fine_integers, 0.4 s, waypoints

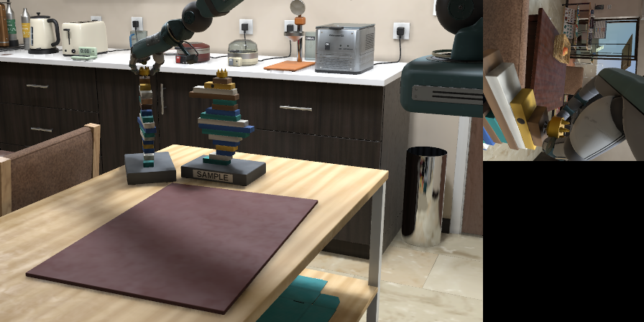R 879 -54 290, 49 -51 -71, 78 62 9, 14, tips 15 26 124, 15 67 125, 6 43 74. Base. Camera -121 1377 526, 43 -86 -27, -90 -44 -1
87890,-5394,29035,10758,21224,-3297,1390,1509,2640,12432,1540,6724,12539,643,4336,7364,0,0,0

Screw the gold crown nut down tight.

87955,-5522,29038,12468,21934,-2924,0,1615,3974,12099,1650,5591,12225,648,4345,6848,1,0,-3
